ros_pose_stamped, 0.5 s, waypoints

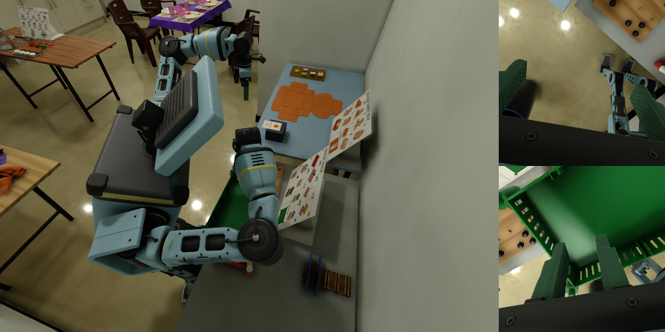R 371 -19 382, -1 0 -100, -67 -74 1, 30. L 412 434 482, 0 0 -100, 0 -100 0, 110. Base. Camera 313 -544 1070, 8 65 -75, 99 -12 0
right_pose: {position: {x: 0.3711, y: -0.0186, z: 0.3817}, orientation: {x: 0.934, y: -0.358, z: -0.006, w: 0.002}}
right_gripper: {position: 0.0297}
left_pose: {position: {x: 0.4123, y: 0.4338, z: 0.4824}, orientation: {x: 1.000, y: 0.000, z: 0.000, w: 0.001}}
left_gripper: {position: 0.1100}
base: {forward: 0.0000, left: 0.0000, turn_left: 0.000}

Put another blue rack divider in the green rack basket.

right_pose: {position: {x: 0.4284, y: -0.1492, z: 0.3592}, orientation: {x: 0.853, y: -0.522, z: -0.005, w: 0.003}}
left_pose: {position: {x: 0.4122, y: 0.4340, z: 0.4825}, orientation: {x: 1.000, y: 0.000, z: 0.000, w: 0.000}}
base: {forward: 0.0000, left: 0.0001, turn_left: 0.000}
